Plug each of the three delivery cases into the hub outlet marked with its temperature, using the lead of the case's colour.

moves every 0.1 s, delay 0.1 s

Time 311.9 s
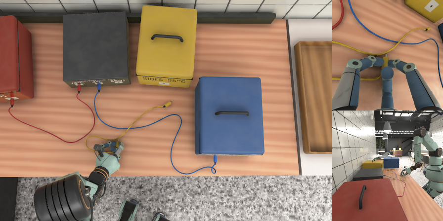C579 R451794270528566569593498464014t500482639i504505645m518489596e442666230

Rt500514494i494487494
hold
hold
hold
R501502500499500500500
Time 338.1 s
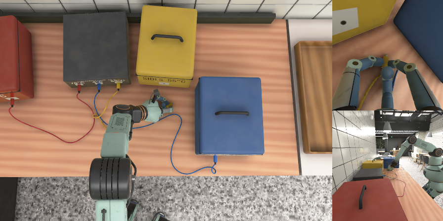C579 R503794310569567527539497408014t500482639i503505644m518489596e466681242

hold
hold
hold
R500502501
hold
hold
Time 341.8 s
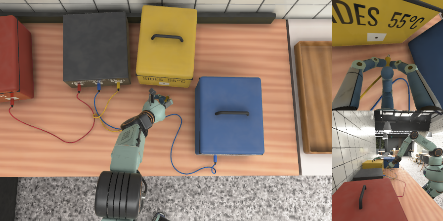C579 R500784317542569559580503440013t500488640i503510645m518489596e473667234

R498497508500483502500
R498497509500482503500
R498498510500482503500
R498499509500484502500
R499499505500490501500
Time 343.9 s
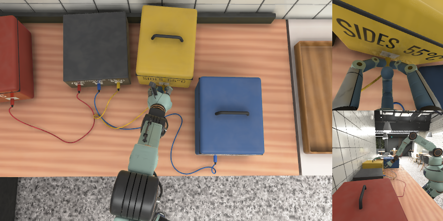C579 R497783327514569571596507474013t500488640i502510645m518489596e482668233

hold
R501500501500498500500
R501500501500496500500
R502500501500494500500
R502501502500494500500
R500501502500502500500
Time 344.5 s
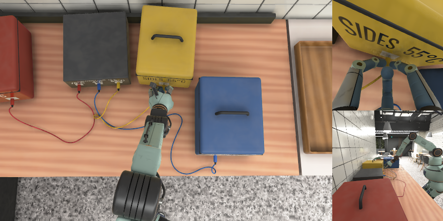C579 R498783328509569572598507481012t500488640i502510645m518489596e483668233

R497500502500510500500
R499500502500502500500
R502501501500492500500
R502501501500499500500
R498501501500509500500
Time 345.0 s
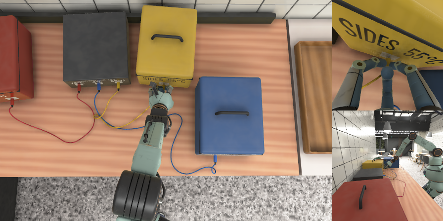C579 R498783328509569572598507481012t500488640i501511644m518489596e483669233

R498501501500505500500
R501501500500497500500
hold
hold
hold
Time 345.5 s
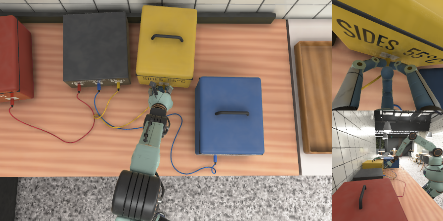C579 R498783328512569572597507477012t500489640i501511644m518489596e482669233

hold
R500501501499498500500
R501501501499496500500
R502501501500493500500
R502501502500493500500
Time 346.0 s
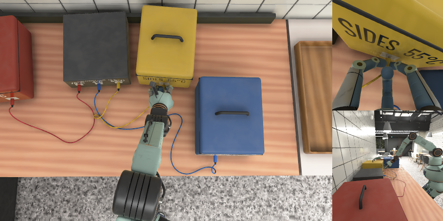C579 R498783328509569572598507481012t500489639i500511644m518489596e483669233

R500501502500503500500
R497500503500510500500
R499500503500502500500
R502500502500492500500
R502501502500498500500
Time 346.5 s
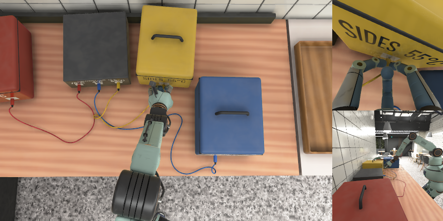C579 R497783329509569572598507481012t500489639i499511644m518489596e483669233

R499501502500509500500
R498500502500506500500
R500500501500497500500
R502501501
hold
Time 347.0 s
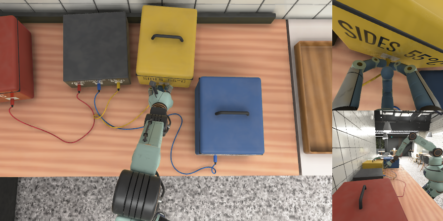C579 R497783329510569572598507480012t500489639i499510643m518489596e483669233

hold
Rt500492500i506504502
Rt500493500i508500502
Ri511497503
Rt500493500i512497503
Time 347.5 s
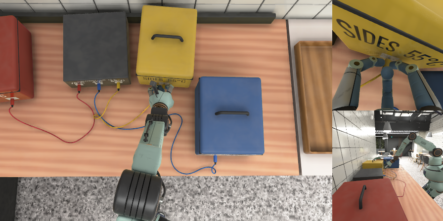C579 R498783329509569572598507480017t500483639i504511645m518489596e483669233

Rt500493500i509495502
Rt500492500i506495501
Rt500492501i502495501
Rt500494501i498495500
Rt500496500i495496499
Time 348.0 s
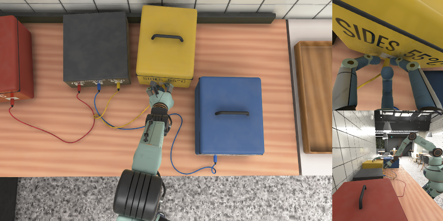C579 R498783329510569572598507480025t500472640i511508647m518489596e483669233

Ri493497498
Ri491499497
Ri491500496
Ri493500496
R502501499499499499500i498500498
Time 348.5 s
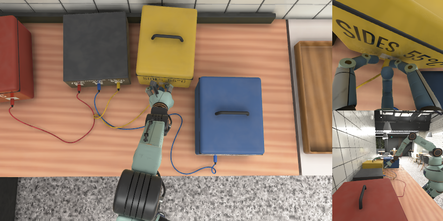C579 R498783329510569572598507480025t500469640i504510646m518489596e483669233

R506501498499497498500i503498499
R507501496499497497500i508498501
R504503495t500501500i507498502
R500503496
Ri502499502
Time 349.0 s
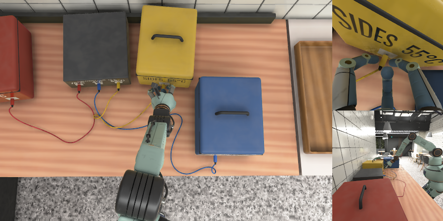C579 R500784328509570571599503484025t500470640i509507645m518489596e485669233

Rt500501499
hold
Ri500499500
Ri492495496
Ri492495496
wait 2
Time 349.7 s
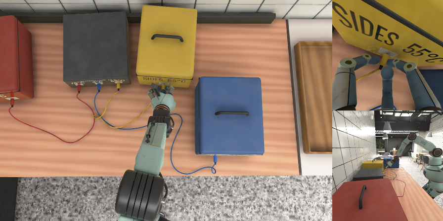C579 R500784327509570571599503484020t500471639i504503644m518489596e485669233

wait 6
Rt500510500
hold
Rt500510500
Rt500512497i499498499
Rt500514495i498495498
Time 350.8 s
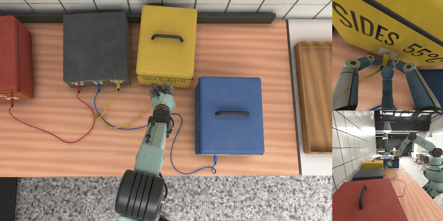C579 R500784327509570571599503484015t500479639i503504644m518489596e485669233

Rt500514494i497491496
Rt500514494i495488494
hold
hold
hold
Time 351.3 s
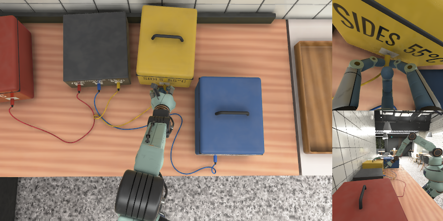C579 R500784327509570571599503484013t500485639i504508645m518489596e484669233

R499500501500501500500
R498500501
R498500501500501500500
hold
R499500501500501500500
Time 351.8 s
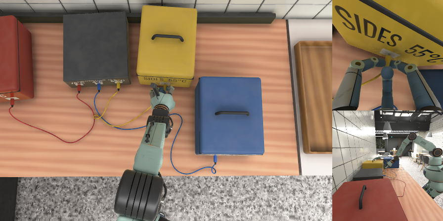C579 R499784327510570571598503482013t500486639i503509645m518489596e484669233

R499500501
hold
hold
R501499501500496500500
R502499502500493500500
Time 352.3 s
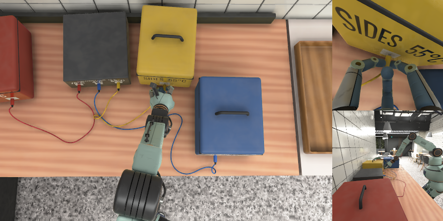C579 R499784328511570571598503481013t500487639i503509645m518489596e484669233

R500499502500498500500
R498499502500506500500
R497500503501510500500
R497500502501509500500
R500500502500502500500
